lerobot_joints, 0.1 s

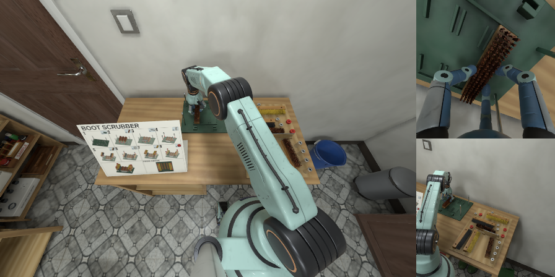R joints -25 66 50 -3 60 -63, 606 287 52, 0 -1 -100, 0 100 -1, 38, tips 0 -27 147, 22 14 146, -23 14 146. Torso joints 308. Base. Head 0 62. Camera 34 210 741, 47 0 -88, 0 -100 0
{"j1.pos": -25.1, "j2.pos": 65.7, "j3.pos": 49.7, "j4.pos": -3.5, "j5.pos": 59.9, "j6.pos": -63.2, "grip.pos": 27, "thumb_x.pos": 0.0, "thumb_y.pos": -27.4, "thumb_z.pos": 147.1, "index_x.pos": 22.1, "index_y.pos": 14.1, "index_z.pos": 146.2, "middle_x.pos": -23.1, "middle_y.pos": 14.4, "middle_z.pos": 145.8, "t1.pos": 307.5, "forward.pos": 0.0, "left.pos": 0.0, "turn_left.pos": 0.0, "pan.pos": 0.1, "tilt.pos": 62.0}

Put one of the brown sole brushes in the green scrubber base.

{"j1.pos": -25.1, "j2.pos": 65.6, "j3.pos": 49.8, "j4.pos": -3.5, "j5.pos": 59.9, "j6.pos": -63.2, "grip.pos": 16, "thumb_x.pos": 0.0, "thumb_y.pos": -21.4, "thumb_z.pos": 145.2, "index_x.pos": 21.1, "index_y.pos": 10.1, "index_z.pos": 145.2, "middle_x.pos": -23.1, "middle_y.pos": 11.4, "middle_z.pos": 145.8, "t1.pos": 307.6, "forward.pos": -0.1, "left.pos": -0.2, "turn_left.pos": 0.0, "pan.pos": 0.0, "tilt.pos": 62.0}
